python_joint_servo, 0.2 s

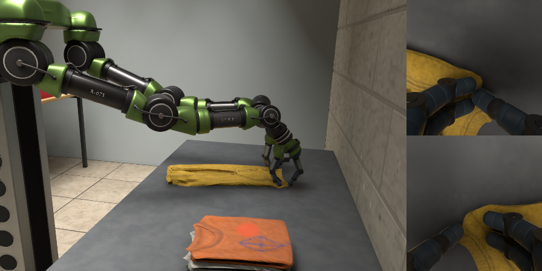R joints -14 61 31 -14 -53 -153, 830 -55 820, 3 5 -100, -99 13 -2, 20, tips 0 -19 146, 12 17 146, -12 18 147. L joints -11 59 35 -12 -58 -156, 820 84 821, -2 -6 -100, 99 15 -3, 0, tips 0 6 143, 12 -7 145, -12 -6 145. Torso joints 475. Base. Camera 566 -1142 1268, -1 97 -26, 100 2 1
right.servo_j([-0.239, 1.068, 0.536, -0.250, -0.920, -2.677])
right.gripper.move(0.020)
right.move_thumb(0.000, -0.019, 0.146)
right.move_index(0.012, 0.017, 0.146)
right.move_middle(-0.012, 0.018, 0.147)
left.servo_j([-0.199, 1.037, 0.613, -0.208, -1.009, -2.718])
left.gripper.move(0.000)
left.move_thumb(0.000, 0.006, 0.143)
left.move_index(0.012, -0.007, 0.145)
left.move_middle(-0.012, -0.006, 0.145)
torso.move(0.475)
base.move(0.000, 0.000, 0.000)

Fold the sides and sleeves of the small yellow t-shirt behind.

right.servo_j([-0.238, 1.058, 0.597, -0.239, -0.970, -2.694])
right.gripper.move(0.021)
right.move_index(0.012, 0.020, 0.148)
left.servo_j([-0.197, 1.040, 0.660, -0.201, -1.058, -2.732])
left.move_thumb(0.000, 0.004, 0.142)
left.move_index(0.012, -0.005, 0.144)
left.move_middle(-0.012, -0.005, 0.144)
torso.move(0.457)
